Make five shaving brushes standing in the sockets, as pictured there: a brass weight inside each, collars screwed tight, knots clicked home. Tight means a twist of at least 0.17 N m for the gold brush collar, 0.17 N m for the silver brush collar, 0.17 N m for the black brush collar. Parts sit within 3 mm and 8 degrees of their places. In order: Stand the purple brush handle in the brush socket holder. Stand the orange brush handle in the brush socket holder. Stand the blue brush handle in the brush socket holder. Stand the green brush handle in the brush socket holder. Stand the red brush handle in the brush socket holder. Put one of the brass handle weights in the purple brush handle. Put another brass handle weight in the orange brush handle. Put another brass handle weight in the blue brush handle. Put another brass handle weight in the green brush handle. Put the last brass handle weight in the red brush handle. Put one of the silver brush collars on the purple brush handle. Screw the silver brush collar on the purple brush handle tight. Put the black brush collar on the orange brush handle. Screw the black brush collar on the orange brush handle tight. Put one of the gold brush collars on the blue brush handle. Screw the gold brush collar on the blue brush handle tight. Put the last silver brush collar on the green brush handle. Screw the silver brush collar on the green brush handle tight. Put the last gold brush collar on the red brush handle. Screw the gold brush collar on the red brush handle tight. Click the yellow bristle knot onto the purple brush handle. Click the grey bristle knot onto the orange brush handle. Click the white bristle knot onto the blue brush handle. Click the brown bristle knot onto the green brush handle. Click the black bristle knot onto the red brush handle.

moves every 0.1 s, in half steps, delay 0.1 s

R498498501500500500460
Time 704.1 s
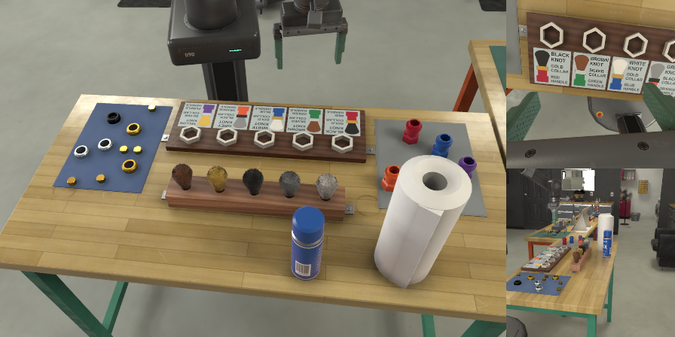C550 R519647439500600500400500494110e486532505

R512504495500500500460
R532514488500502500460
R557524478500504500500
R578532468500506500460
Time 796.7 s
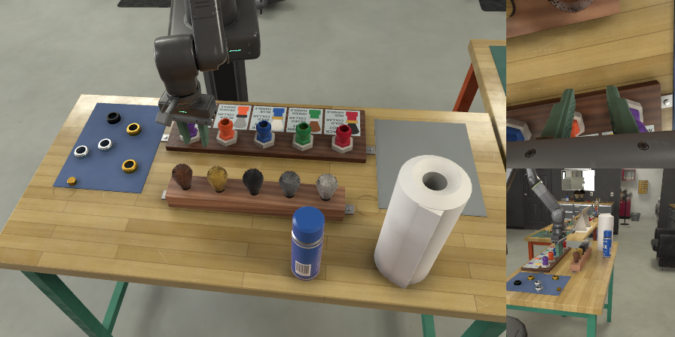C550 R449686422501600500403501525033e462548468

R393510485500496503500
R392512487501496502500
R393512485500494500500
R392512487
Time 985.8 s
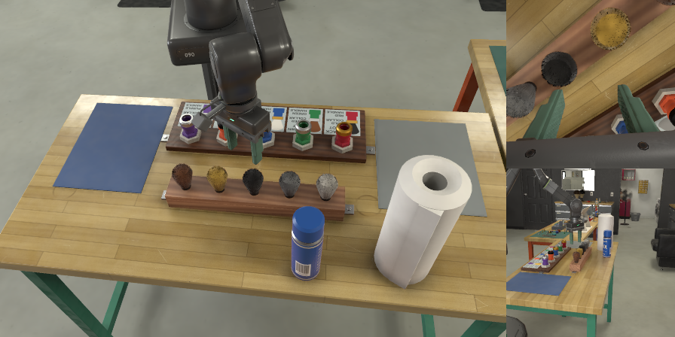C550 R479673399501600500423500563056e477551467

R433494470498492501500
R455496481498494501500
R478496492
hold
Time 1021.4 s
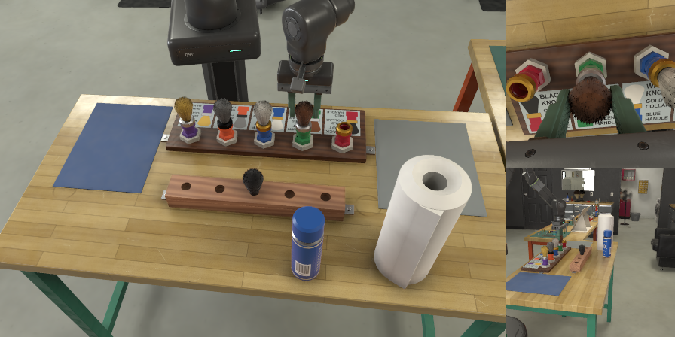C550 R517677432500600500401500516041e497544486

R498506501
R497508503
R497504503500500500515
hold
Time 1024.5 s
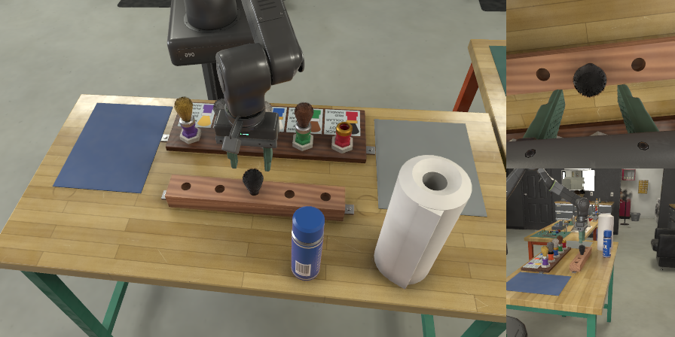C550 R487672392500600500401500516056e482555464

hold
R500500503
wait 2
R498518501
R498540501
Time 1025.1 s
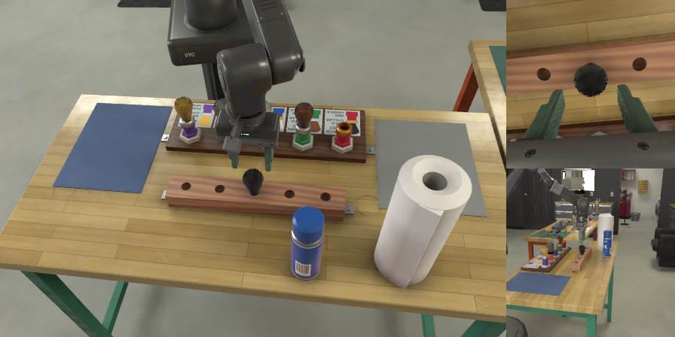C550 R487672392500600500401500516056e482555464

R498550501
R500548503
R500538503
R498524501499500498478
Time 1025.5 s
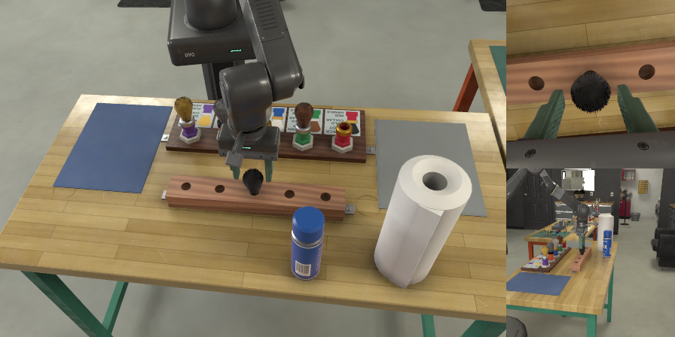C550 R487683392500600501401500516056e483561459

R498512501
hold
R500498500498500501500
hold
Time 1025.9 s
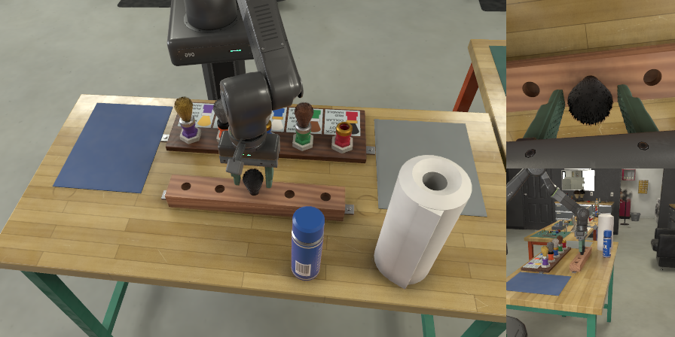C550 R487686392501600500401501516050e483562458

hold
hold
R500498503500500500491
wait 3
R500478503
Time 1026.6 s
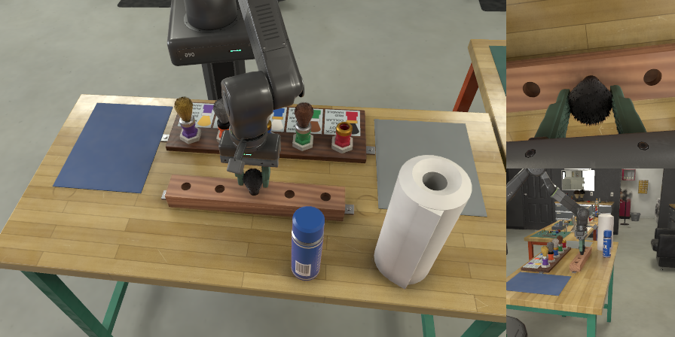C550 R487686392500600500401500516041e484562459

R504458505
R517448514
R532452525
R552466540
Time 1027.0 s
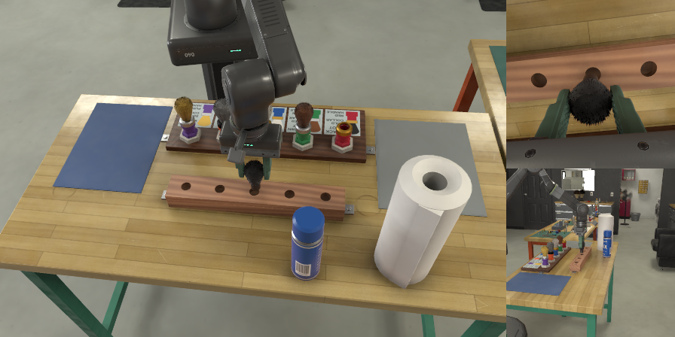C550 R489678393500600500401500516041e483558462

R570482551
R579488556
R580490558
R580492558
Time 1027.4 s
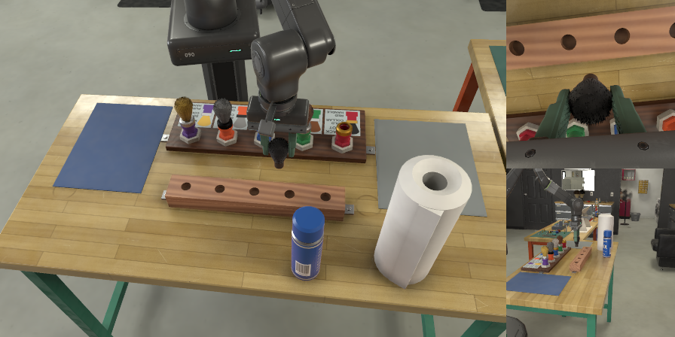C550 R504673403500600500401500516041e490552471

R579492559
R579492559
R578492558
R578494555
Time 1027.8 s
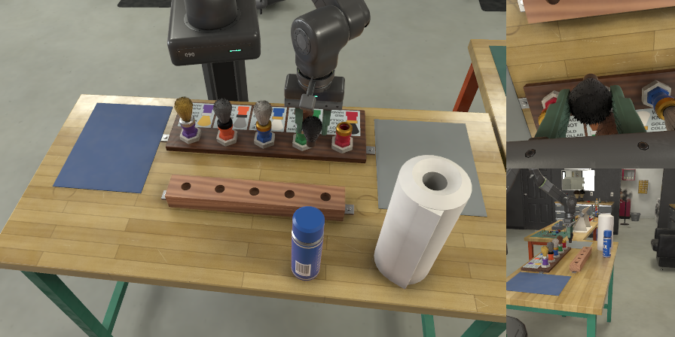C550 R521672416500600500401500516041e498549480

R574494553
R557496543
R536496530
R516498515
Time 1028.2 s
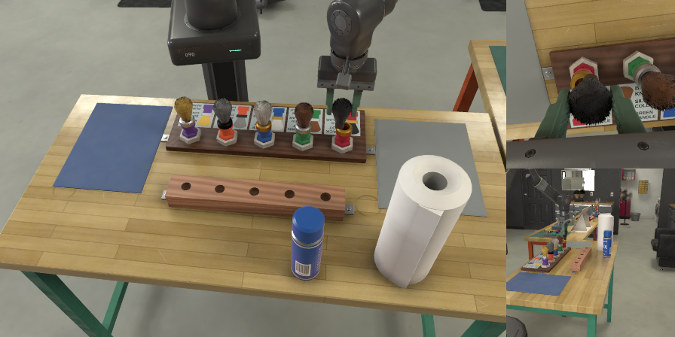C550 R538671428500600500401500516041e506548487

hold
R498498501
hold
R498498501
hold
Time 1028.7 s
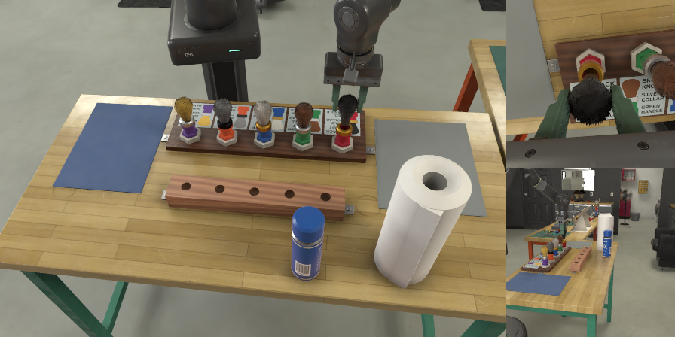C550 R540671429500600500401500516041e507548488

hold
R497498500
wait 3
R497512503
R497528503
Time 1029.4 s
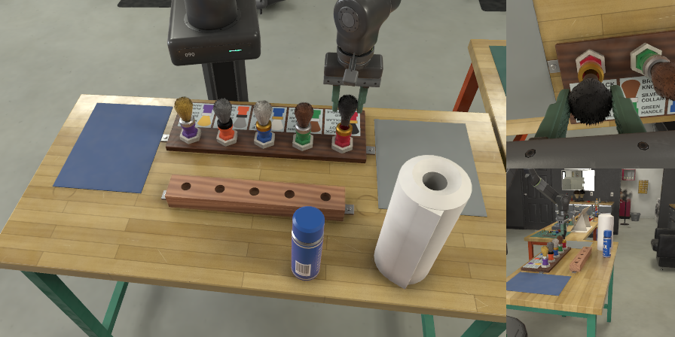C550 R540671429500600500401500516041e507549487

R498532501
R498528501
R498522501
R497520503
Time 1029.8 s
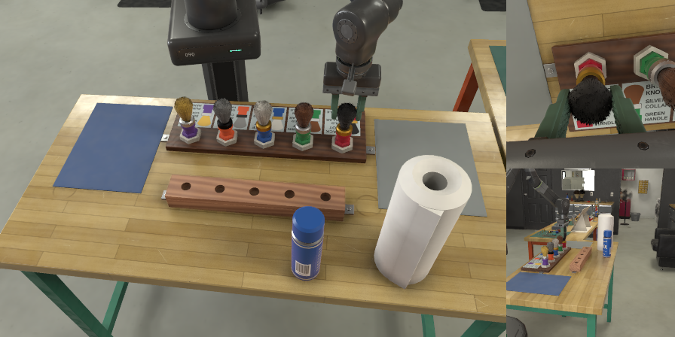C550 R540678429500600500401500516041e509552485

R497524503
R497530503
R497532503
R497530503
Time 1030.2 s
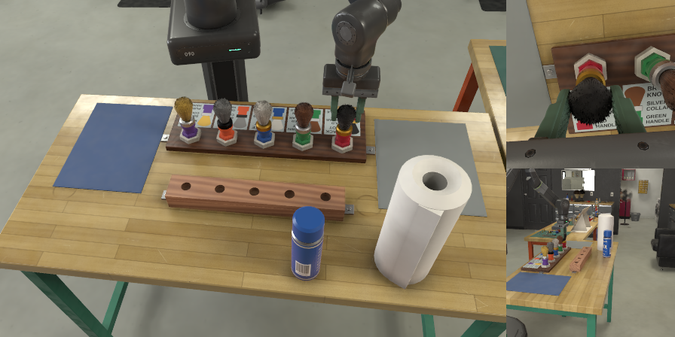C550 R539678429500600499401500516041e509552484

R497522503
R498510504
R498500504
R497490503
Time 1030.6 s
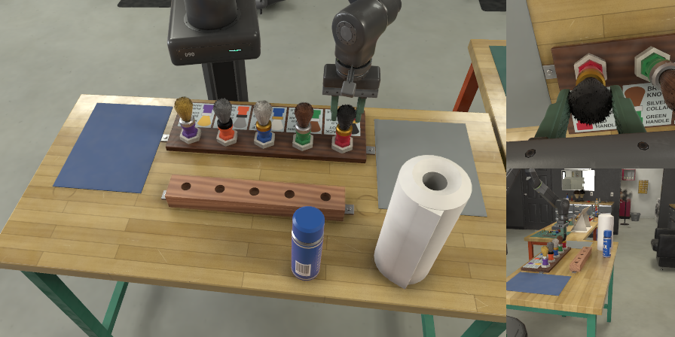C550 R539678429500600499401500516041e509552485

R497488503
hold
hold
hold
R498500501
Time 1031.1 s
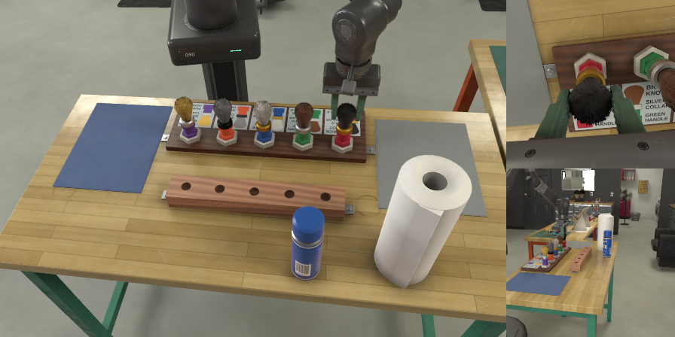C550 R539677429500600500401500516041e509551485

R498506501
R498506501
R497504503500500500515
hold
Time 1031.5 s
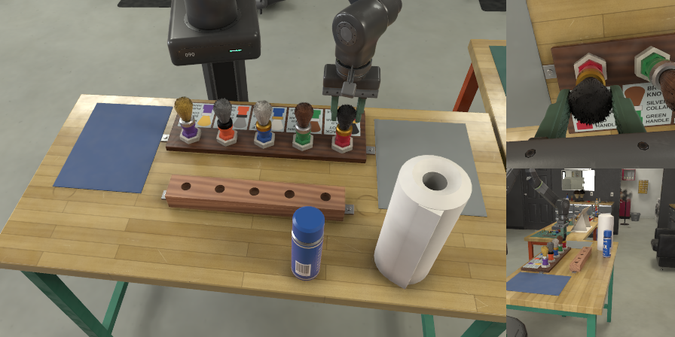C550 R539678429500600500401500516041e509552485

hold
hold
hold
hold
R500494503
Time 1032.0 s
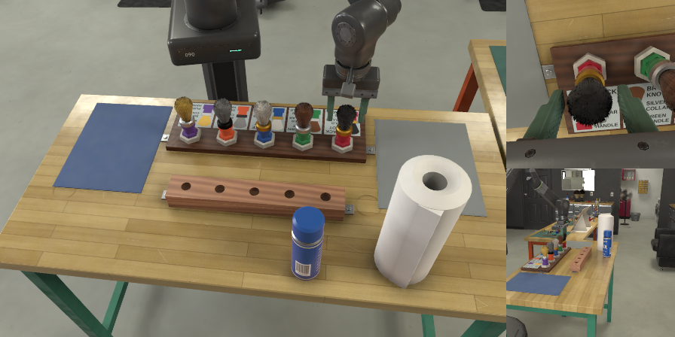C550 R539678429500600500401500516056e509552485

R500480503
R498462501
R498440501
R498428501
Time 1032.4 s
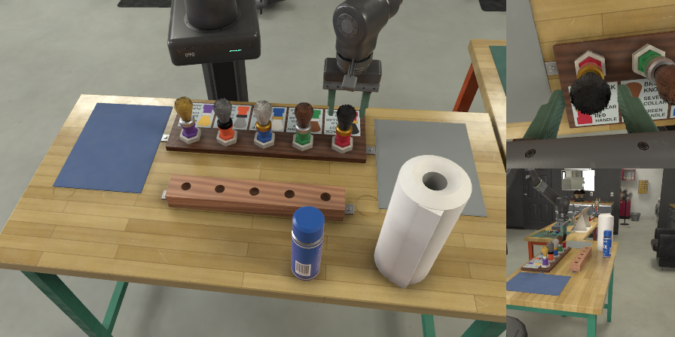C550 R540671429500600500401500516056e506548488

R497438503
R498458501
R500478500
R498492501
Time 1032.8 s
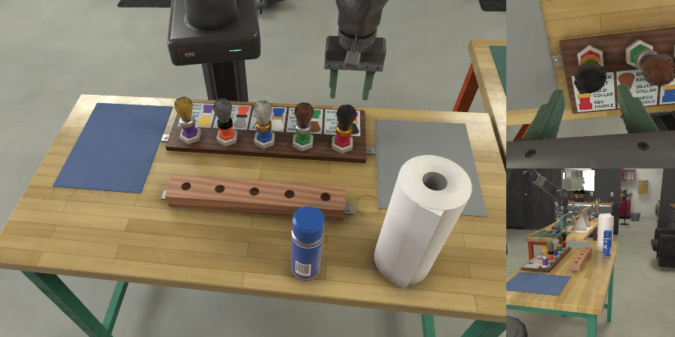C550 R540661429500600500401500516056e503544491

hold
hold
hold
hold
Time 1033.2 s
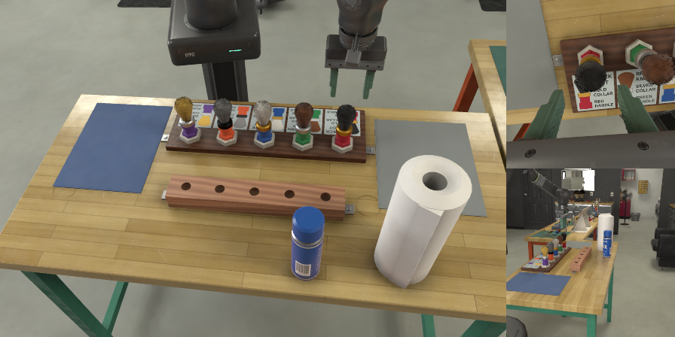C550 R540661429500600500401500516056e503544491

hold
hold
hold
hold
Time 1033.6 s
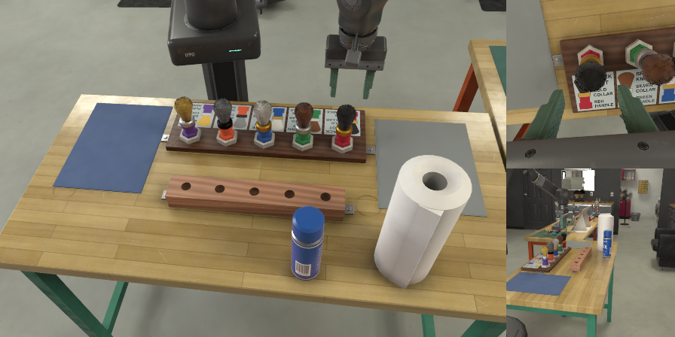C550 R540661429500600500401500516056e503544491

done
